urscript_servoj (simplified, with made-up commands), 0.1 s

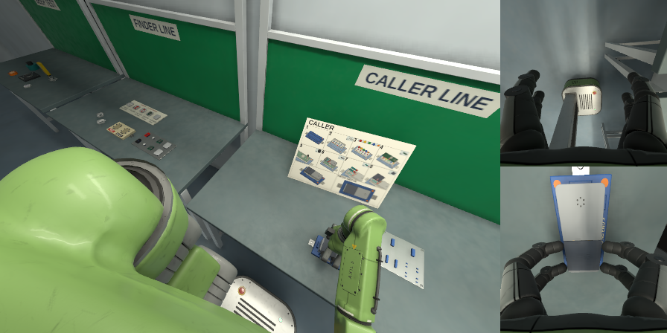R joints -13 -29 58 83 124 144 -43, 399 -120 42, 0 1 -100, -100 1 0, 51, tips 18 -35 136, 18 32 132, -18 33 132, -18 -34 133. L joints 93 -21 77 54 56 -143 137, 61 597 96, 0 0 -100, 99 -11 0, 126, tips 18 74 147, 18 -74 147, -18 -74 147, -18 74 147. Torso joints 709. Base. Camera 96 41 750, 53 32 -78, 52 -85 0
right: servoj([-0.2334, -0.5147, 1.0036, 1.4505, 2.1576, 2.5073, -0.7467])
right: rq_move(151)
right: set_thumb([0.018, -0.035, 0.136])
right: set_index([0.018, 0.032, 0.132])
right: set_middle([-0.018, 0.033, 0.132])
right: set_ring([-0.018, -0.034, 0.133])
left: servoj([1.6189, -0.3614, 1.3501, 0.9368, 0.9806, -2.4962, 2.3983])
left: rq_move(0)
left: set_thumb([0.018, 0.074, 0.147])
left: set_index([0.018, -0.074, 0.147])
left: set_middle([-0.018, -0.074, 0.147])
left: set_ring([-0.018, 0.074, 0.147])
set_torso([0.709])
set_base([0.000, 0.000, 0.0000])

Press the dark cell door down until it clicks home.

right: servoj([-0.2330, -0.5256, 1.0330, 1.4446, 2.1373, 2.5336, -0.7675])
right: rq_move(148)
right: set_thumb([0.018, -0.034, 0.134])
right: set_index([0.018, 0.035, 0.134])
right: set_middle([-0.018, 0.035, 0.134])
right: set_ring([-0.018, -0.034, 0.134])
set_base([0.000, 0.000, 0.0001])
